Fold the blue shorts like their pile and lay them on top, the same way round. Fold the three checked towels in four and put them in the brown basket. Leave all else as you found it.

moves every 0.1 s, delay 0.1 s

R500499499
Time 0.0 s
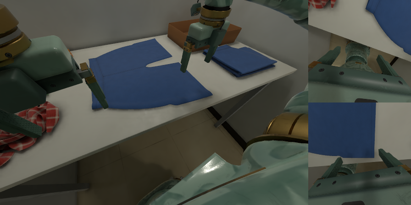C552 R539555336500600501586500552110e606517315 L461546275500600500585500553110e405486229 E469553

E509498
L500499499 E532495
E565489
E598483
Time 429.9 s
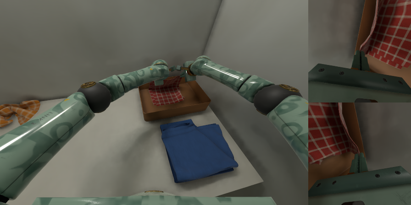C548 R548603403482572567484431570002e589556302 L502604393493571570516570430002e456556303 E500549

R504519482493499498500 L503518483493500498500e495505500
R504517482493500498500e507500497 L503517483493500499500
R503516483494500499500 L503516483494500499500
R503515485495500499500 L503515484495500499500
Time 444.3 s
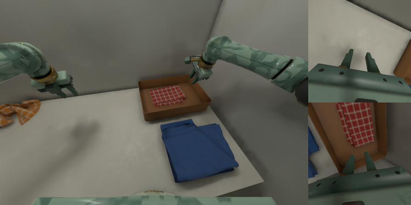C548 R554590373489594533480466592029e603541297 L399588337490596526593500537038e369542260 E500549

B484523510
B480528512
R500499499 B477532514
B475534516
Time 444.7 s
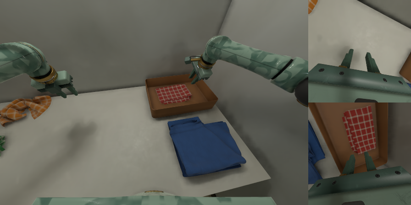C548 R554590373489594533479466592029e603541297 L399588337490596526593500537038e369542260 E500549

B472538518
B471540518
B470541519
B470541519
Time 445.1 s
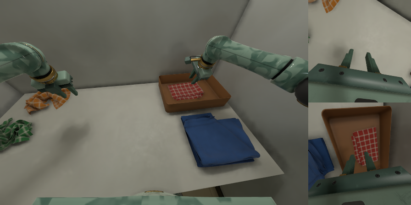C548 R554590373489594533479466592029e603541297 L399588337490596526593500537038e370542260 E500549

B470541519
B471540518
B473537517
B476533515
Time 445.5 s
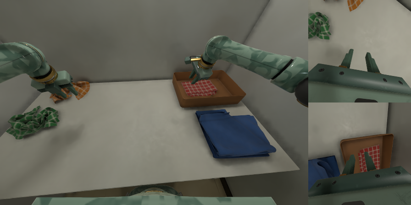C548 R554590373489594533479466592029e603541297 L399588337490596526593500537038e370542260 E500549

B479530514
B482525512
B485520509
B489515507
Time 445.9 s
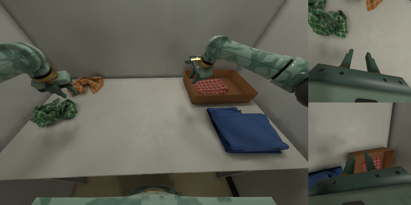C548 R555590373489594533479466592029e604541297 L399588338490596526593499537038e370542260 E500549

B493510504
hold
hold
hold
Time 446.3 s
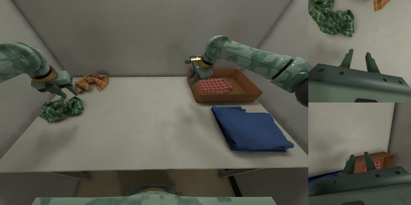C548 R555590373489594533479466592029e604541297 L399588338490596526593499537038e370542260 E500549

hold
hold
hold
hold
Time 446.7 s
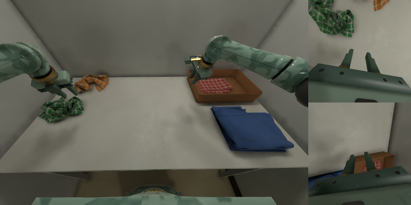C548 R554590373489594533479466592029e603541297 L399588337490596526593500537038e370542260 E500549

L500500500
L495506503499502500500
L491512507499505500500
L489516509498506500500
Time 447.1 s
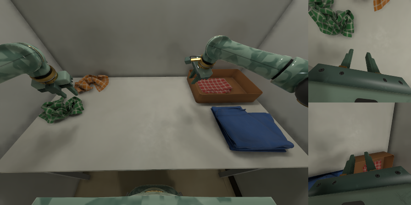C548 R554590373489594533479466592029e603541297 L398589338490596526593500536038e370543260 E500549

L488518509498506500500
L487520510498507500500
L487522511498508500497
L487525512498508500500
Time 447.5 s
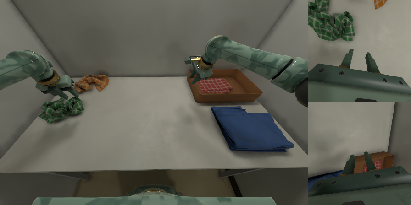C548 R554590373489594533479466592029e603541297 L393597342493597523596501526038e371546262 E500549

L486528512497508500500
L487529512497509500500
L487530512497510500500
L488530512497509500500
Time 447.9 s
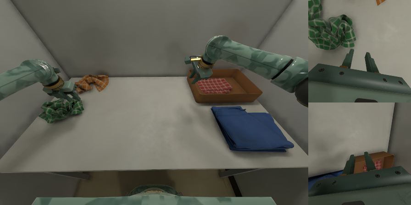C548 R554590373489594533479466592029e603541297 L387609347496598519599501514035e374550266 E500549

L489530512497508501497
L491529510497507502497
L493527508497505503500
L496525504498503502500
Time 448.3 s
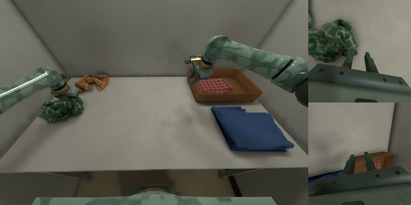C548 R554590373489594533479466592029e603541297 L382622352498599514600502501032e379556273 E500549

L499523501
L500522499
L500519500
L500511500
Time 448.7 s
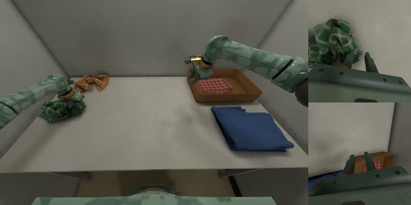C548 R554590373489594533479466592029e603541297 L381633353496599512600504498032e383561276 E500549

L500503500
hold
hold
L500500499
L500501499
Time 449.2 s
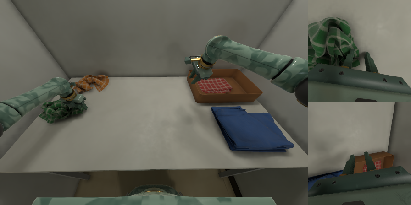C548 R554590373489594533479466592029e603541297 L381636353496599512600504498032e384562277 E500549

L500502500
L500502500
L500502500
L500502500
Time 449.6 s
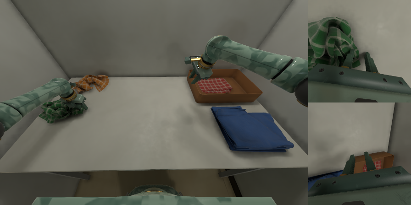C548 R554590373489594533479466592029e603541297 L381637353496599512600504498032e384563277 E500549

L500502500
L500503500
L500503500500500500497
L499503500
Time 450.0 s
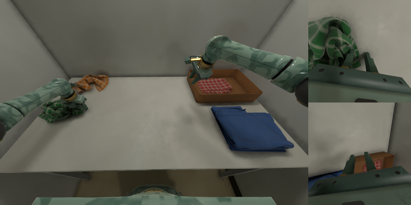C548 R554590373489594533479466592029e603541297 L381638354496599512600504498032e385563277 E500549

L498502500500501500495
L497502499
L497502499500500500496
L497502499
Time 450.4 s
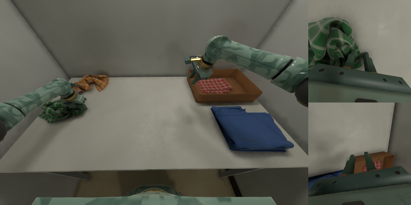C548 R554590373489594533479466592029e603541297 L380638354496599512600505497025e385563278 E500549

L498503499500500499497
L497502499
L497502499500500500496
L497503500
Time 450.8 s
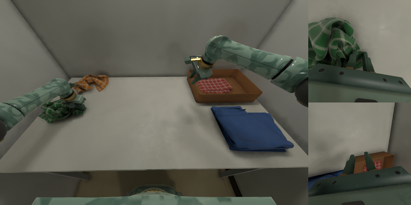C548 R554590373489594533479466592029e603541297 L379638354496599512600504498018e385563278 E500549

L497503500500500500497
L497502499
L497502499500500500497
L497502499
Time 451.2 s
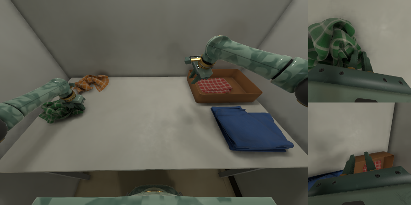C548 R554590373489594533479466592029e603541297 L378637354496599512600504498012e385563278 E500549

L497503499500500500497
L497503499
L497502499500500500495
L497502499
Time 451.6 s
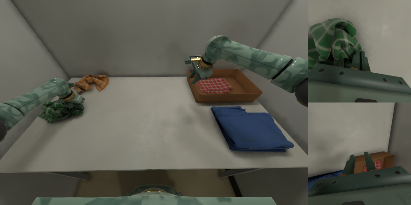C548 R554590373489594533479466592029e603541297 L377638354496599513600504498004e385563278 E500549

L497503499
hold
hold
L499502499
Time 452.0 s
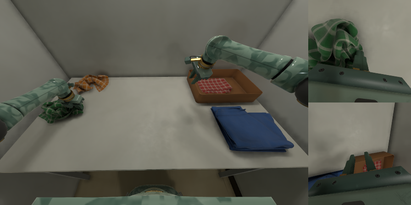C548 R554590373489594533479466592029e603541297 L377637354496599513600504498000e385563278 E500549

hold
L499503499
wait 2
L499494499499500500510
L499489499499499500500
L500485499
L502483497500499500517
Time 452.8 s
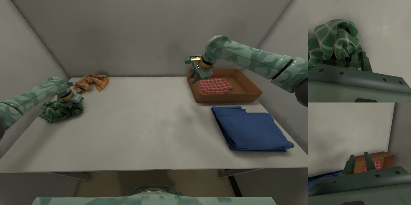C548 R554590373489594533479466592029e603541297 L377635353496599512600504498010e385562277 E500549

L505483492498498501500
L508488486496496502508
L510495482496496502500
L509502481497497501500
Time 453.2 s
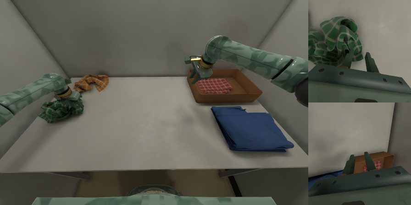C548 R554590373489594533479466592029e603541297 L379629351494599509600506501035e382559275 E500549

L506510486
L503515492499500500500
L501515497
L500514499
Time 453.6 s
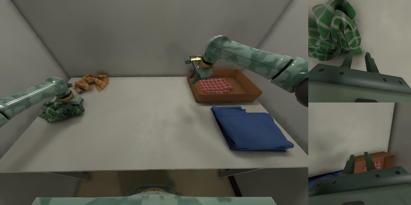C548 R554590373489594533479466592029e603541297 L382633345493600506600507504035e379560272 E500549

L500509499
hold
hold
L500499500
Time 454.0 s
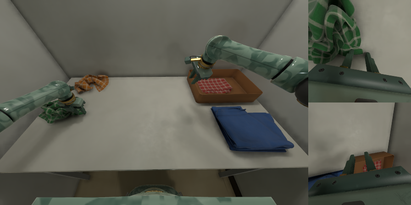C548 R554590373489594533479466592029e603541297 L381637345493600506600507503035e380562272 E500549

hold
L500500500
L500502500
hold
L500502499
L500502499
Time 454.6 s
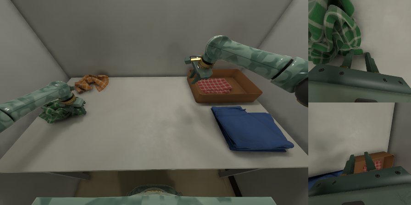C548 R554590373489594533479466592029e603541297 L381637345493600506600507504035e381562272 E500549

L499503500500500500496
L499503500
L498502500500500500496
L497502499
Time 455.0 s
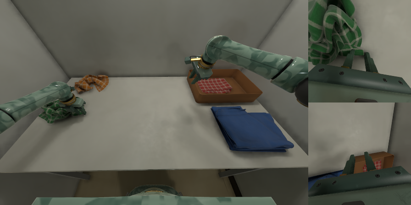C548 R554590373489594533479466592029e603541297 L381638345493600506600507503031e381563273 E500549

L497502499500500500497
L497503499
L497502499500500500496
L497502499
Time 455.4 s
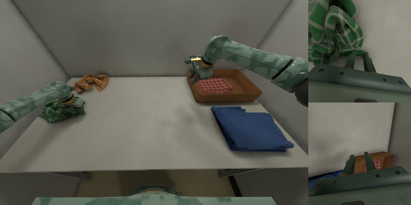C548 R554590373489594533479466592029e603541297 L380638345493600506600507503024e381563272 E500549

L497502499500500500496
L497502499
L497503499500500500496
L497502499
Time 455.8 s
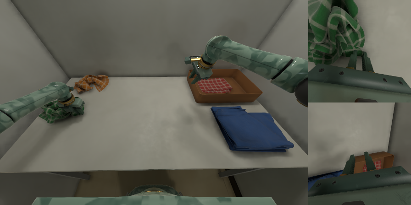C548 R554590373489594533479466592029e603541297 L379638345492599507600507503016e380563272 E500549

L497502499499500499497
hold
L498502499500499500497
L497502499
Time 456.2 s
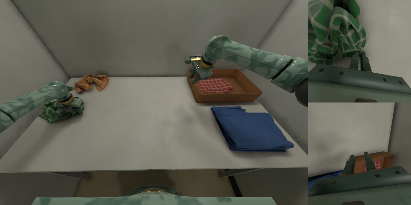C548 R554590373489594533479466592029e603541297 L378638345493600506600507503008e381563272 E500549

L496502499500500500500
hold
L497502499
hold
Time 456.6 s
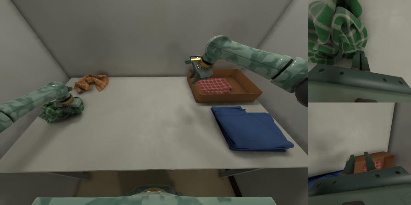C548 R554590373489594533479466592029e603541297 L378638345493600507600507503002e380563272 E500549

hold
L499503499
hold
hold
L499502499
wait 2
R500497499499501501500 L499491499500501499500
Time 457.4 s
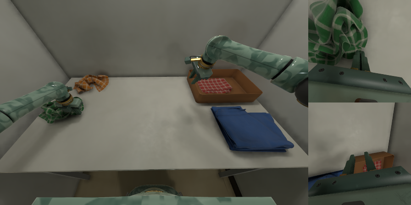C548 R554590373489594533479466592029e603541297 L377638345493600507600507503002e380563272 E500549

R499495499498501503503 L500480499501502499500
R499493498497501503500 L501473499502503498500
R500494497497501503500 L502472498502503498500
R500494496497502504500 L502471498502504498500
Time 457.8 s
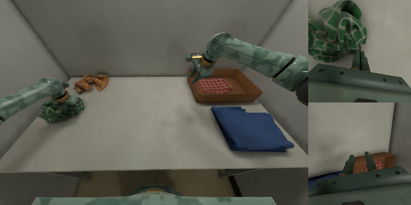C548 R554588373486594530482468593032e603540297 L377630345495599509600505500002e378560270 E500549

R500494496497503505500 L502470499502504498500
R499494496497503505500 L503469499502505499500
R498494495497503506500 L504469498503506499500
R498493493497503506500 L505468498503506498500
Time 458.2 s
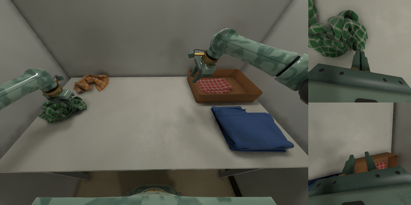C548 R554586371480595526488471595032e604540297 L379617344497599512600503494002e374555266 E500549

R498493491497504507503 L507466498503506498500
R497492491496504507500 L509464498503507498500
R496493490496504507500 L510463498504507498500
R496493489496504507500 L512463497504507498500
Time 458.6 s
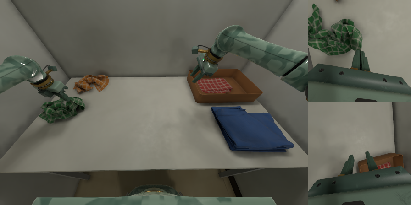C548 R553583368472593523496475597035e606539295 L382602344502598518599501484002e372550263 E500549

R496492488496504508500 L513461497504507498500
R496491487496504509500 L514459498504508498500
R495492487496504509500 L515460498504508498500
R496491488496504508500 L516459498504509498500
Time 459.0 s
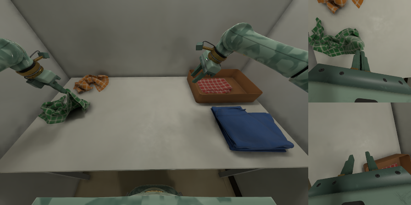C548 R551579363463591519504481598035e610539292 L388586343506597523596500473002e370545260 E500549

R496491488497504508500 L517459497504510498500
R496490488498504508500 L520458498504510498500
R497490488498503508500 L523456498504510497500
R497490488498503508500 L525456499504511497500
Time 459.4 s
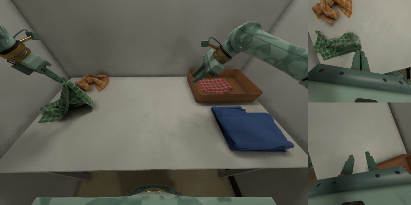C548 R549575358453587518512486598035e614539289 L396568342513595528592499460002e370541261 E500549

R497490488499503508500 L527456499504511497500
R497489488499503509500 L529457499504511497500
R497489487499503509500 L531458499504511497500
R496490487499504508500 L532459499503511497500
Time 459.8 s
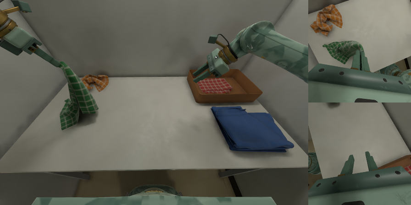C548 R548571353444580519518490598035e619540284 L407549342522593531584499446002e373536266 E500549

R496490488498504508500 L532460500503511498500
R497490488498503508500 L533462500504511498500
R496491488499503508500 L534464499504511497500
R496491489499503507500 L533467499504510497500
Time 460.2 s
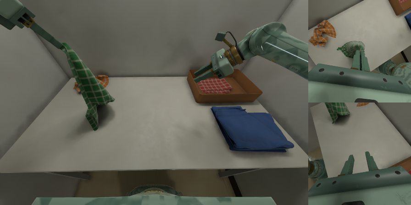C548 R546567348436574521525494597035e623541280 L421532343530590532574499433002e378528274 E500549

R496491489500502506500 L532469499503509497500
R496492490500502505500 L532471499502508497500
R496492490500502505500 L533472499502508498500
R496492491501502505500 L533474499502507498500
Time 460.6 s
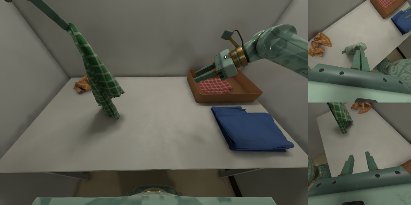C548 R545564343431568523529497596035e626541275 L435520343537588530564499424002e385521280 E500549

R496492491501502505500 L533476500501507498500
R496493491501502504500 L532477500501507498500
R496494492501502504500 L532478500502507498500
R496494493501502504500 L531480500502506498500
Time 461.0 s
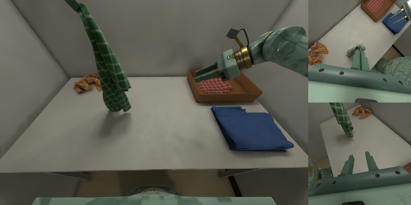C548 R543561340427563526532497595035e628542272 L449509343543586528556499417002e394513286 E500549

R496494493500502504500 L530481500501506498500
R496494493500501503500 L530483500501506498500
R496495493501501503500 L529484500501505498500
R495495493501501503500 L529485500501505498500
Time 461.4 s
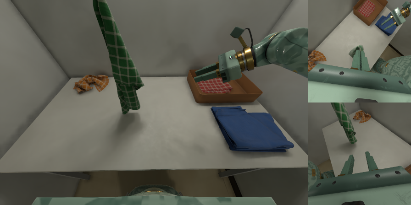C548 R541559337425559528534499594035e630542269 L462502344547585525548499412002e404507290 E500549

R496495493500502503500 L528485499501505498500
R496495494500502503500 L528486499501505498500
R497495494501501503500 L527487500502505498500
R496495494501501503500 L526488500502505498500
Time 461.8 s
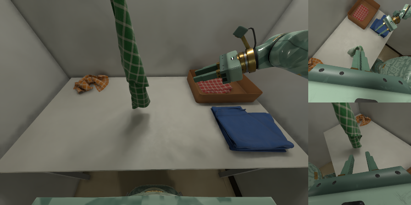C548 R539557334423556531537500593035e631542267 L474496344551583522542499409002e414502293 E500549

R496496495501501503500 L524490500501504498500
L515493500
L506497500
R500499499
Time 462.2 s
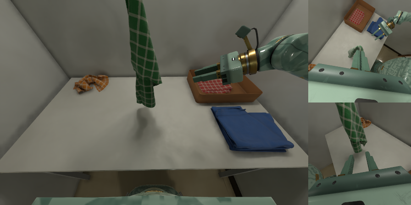C548 R538556333421553532538500593035e632542266 L483492345553582521537499407002e422499294 E500549

hold
hold
hold
hold
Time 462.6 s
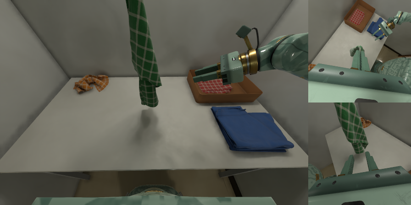C548 R538556333421553532538500593035e632542266 L483492345553582521537499407002e422499294 E500549

hold
hold
hold
L500499499500501500500
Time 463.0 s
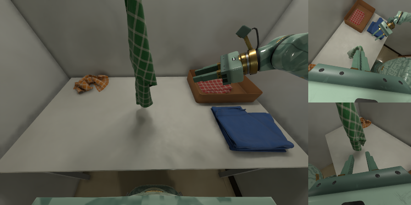C548 R538556333421553532538500593035e632542266 L483492345553582521538499407002e422500294 E500549

hold
hold
hold
hold
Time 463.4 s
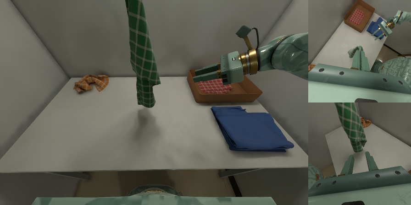C548 R538556333421553532538500593035e632542266 L483492345554582520537499407002e423499294 E500549

hold
hold
hold
hold
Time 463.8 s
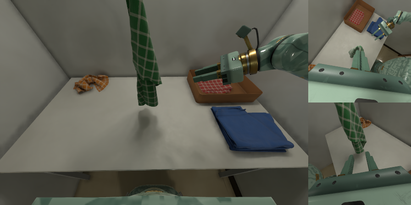C548 R538556333421553532538500593035e632542266 L483492345554582520537499407002e423499294 E500549

hold
hold
hold
hold
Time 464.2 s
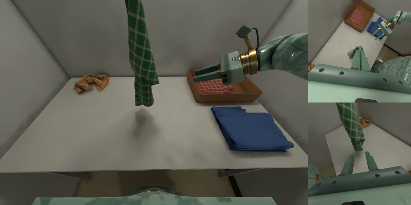C548 R538556333421553532538500593035e632542266 L483492345554582520537499407002e423499294 E500549

hold
hold
hold
hold
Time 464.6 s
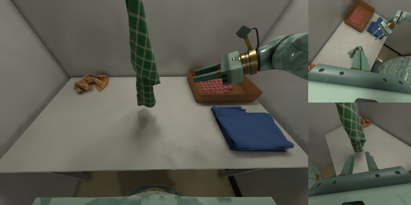C548 R538556333421553532538500593035e632542266 L483492345554582520537499407002e423499294 E500549

hold
hold
hold
hold
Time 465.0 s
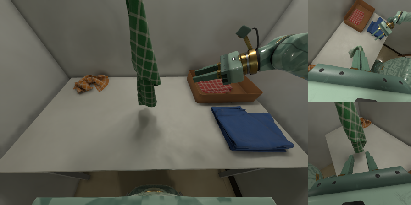C548 R538556333421553532538500593035e632542266 L483492345554582520537499407002e423499294 E500549

hold
hold
hold
hold
